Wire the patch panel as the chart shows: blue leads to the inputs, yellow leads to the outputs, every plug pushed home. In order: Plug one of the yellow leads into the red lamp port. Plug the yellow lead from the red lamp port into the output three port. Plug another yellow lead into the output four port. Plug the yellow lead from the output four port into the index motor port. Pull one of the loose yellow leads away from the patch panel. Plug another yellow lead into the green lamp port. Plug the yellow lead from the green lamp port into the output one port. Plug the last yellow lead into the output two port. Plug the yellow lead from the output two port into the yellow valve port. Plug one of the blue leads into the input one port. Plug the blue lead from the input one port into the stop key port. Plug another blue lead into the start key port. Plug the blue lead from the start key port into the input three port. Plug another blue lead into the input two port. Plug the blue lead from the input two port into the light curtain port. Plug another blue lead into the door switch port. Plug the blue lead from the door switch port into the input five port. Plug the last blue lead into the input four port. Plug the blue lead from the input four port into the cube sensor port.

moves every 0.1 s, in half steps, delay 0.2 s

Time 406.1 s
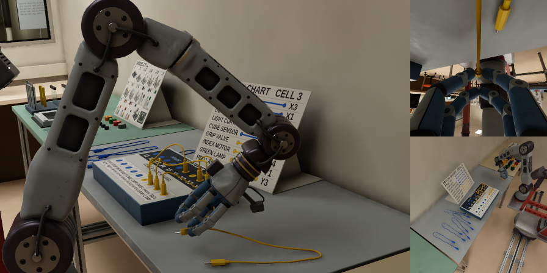C514 R480604510427568498506504400009t518488647i518513647m482507646r482493646e454508497

R494408546512488465500
R494432578512488465500
R495458601512488465500
R494480609512490467500t500505498i500493497m500496498r500504498
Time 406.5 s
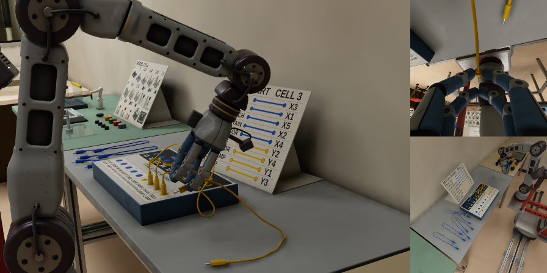C514 R479584516447585499516509402009t518488647i518513647m482507646r482493646e428500494

R495494613512490467500i500491497m500494498r500506498
R496500615513488464500t500506497m500493497r500507497
R496502615513488464500t500507497i500490496
R496504615513488464500t500508497i500489496m500492496r500508496
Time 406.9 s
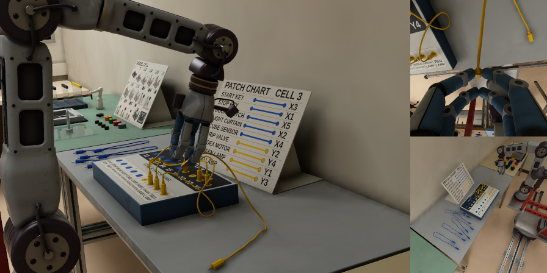C514 R478580539470595503527511404009t518488647i518512646m482506646r482494646e417499493

R498504614513490464500
R498504614513490464500t500507497
R498506616513488464500i500488495
R498506616513488464500
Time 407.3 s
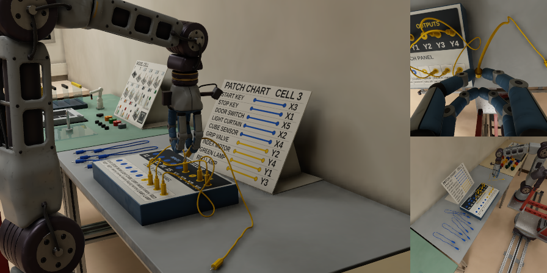C514 R478580563494599509538511408008t518489646i518512647m482506645r482494645e414499493

R498506614513488464500
R498508614513488464500
R499518614513488464500
R499532608513488464500
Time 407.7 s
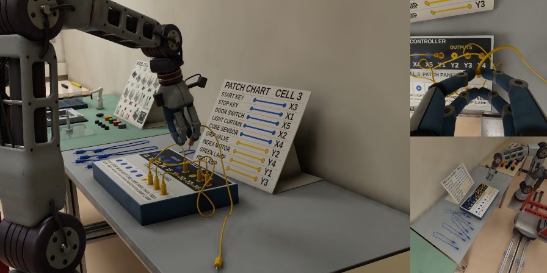C514 R477581586518597518548507413008t518488646i518512646m482506645r482494645e416499497

R501560586513488464500
R499586561513488468500
R499588534510492478500
R498574513505496490500
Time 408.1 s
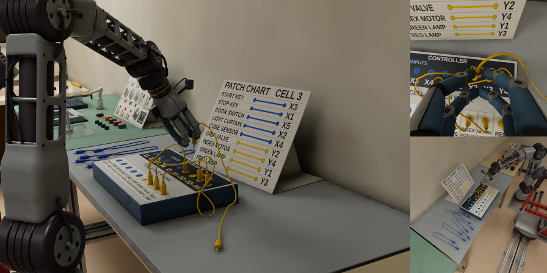C514 R478589606540587528556501417008t518488646i518512646m482506645r482494645e418501506

R499552503
R500534500t500506497i500490496m500493497r500507497
R500518500t500504499i500494498m500497499r500503499
Rt500503499m500498499r500502499
